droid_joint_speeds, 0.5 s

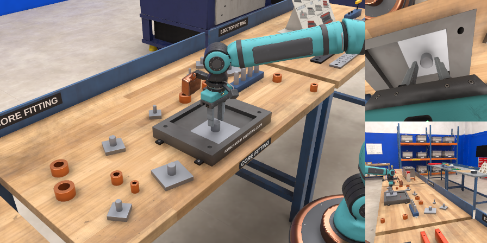R joints -34 -4 105 0 78 36, 518 314 944, 0 0 -100, 2 100 0, 43. Camera -150 1231 1619, 57 -64 -51, -75 -66 -2

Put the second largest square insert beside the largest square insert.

[0.36, 0.01, -0.13, 0.00, 0.12, -0.24, 0.55]
